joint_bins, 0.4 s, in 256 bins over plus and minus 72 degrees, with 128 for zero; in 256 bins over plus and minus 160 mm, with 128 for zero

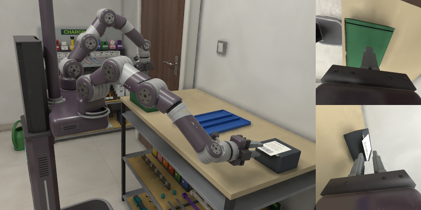R joints 62 56 43 34 -76 -61 137, 518 -650 92, 99 -5 -16, 16 -1 99, 27. L joints 2 35 -7 102 0 46 -92, 504 200 136, 7 0 -100, 100 -1 7, 0. Torso joints 679. Base. Camera -225 -1176 544, 48 81 -34, 86 -50 4

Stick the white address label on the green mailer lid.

124 142 118 120 130 131 130 73 128 128 128 128 128 128 128 0 128 128 128 128
